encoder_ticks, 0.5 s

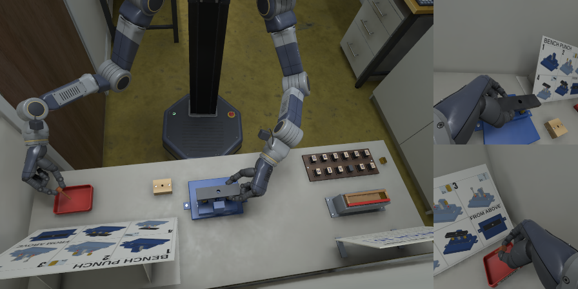R joints 44 42 -6 64 47 -64 14, 634 -455 91, 47 59 -65, 78 -62 0, 4, tips 15 32 124, 16 58 125, 7 46 63, -10 43 56, -22 42 51. L joints 30 45 -48 76 58 -49 39, 650 60 115, 10 -79 -60, -99 -12 0, 18, tips 15 -24 124, 15 -68 125, 7 -45 63, -10 -43 56, -22 -42 51. Torso joints 528. Base. Camera 911 -50 900, -47 8 -88, 3 100 7
2547,2531,1976,2774,2580,1324,2203,4,15,32,124,16,58,125,7,46,63,-10,43,56,-22,42,51,2387,2563,1497,2909,2703,1490,2493,18,15,-24,124,15,-68,125,7,-45,63,-10,-43,56,-22,-42,51,528,0,0,2048

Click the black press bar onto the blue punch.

2547,2531,1976,2774,2580,1324,2203,0,16,43,121,18,47,121,7,46,63,-10,43,56,-21,42,51,2388,2543,1500,2899,2719,1516,2459,3,20,-61,109,22,-31,108,7,-45,63,-11,-42,56,-21,-41,51,528,0,0,2048
